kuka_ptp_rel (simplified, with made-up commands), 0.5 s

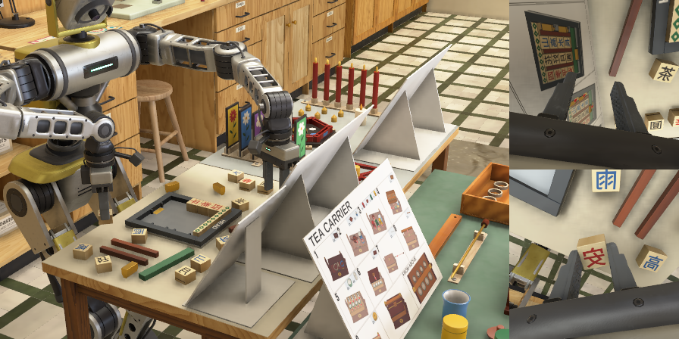R joints 104 59 -119 136 -97 73 30, 301 -205 69, 0 1 -100, 72 -69 -1, 31. L joints 91 5 -101 42 -81 84 -69, 590 73 98, 0 0 -100, -97 26 0, 43. Torso joints 379. Base. Camera 1509 -1317 879, -53 75 -40, 82 58 0

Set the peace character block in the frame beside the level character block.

R: PTP_REL {A1 -2.63, A2 -27.12, A3 8.03, A4 -12.88, A5 7.09, A6 -0.70, A7 35.33}
R: GRIP(23.7)
L: PTP_REL {A1 0.04, A2 0.01, A3 0.00, A4 0.06, A5 0.00, A6 0.02, A7 0.04}
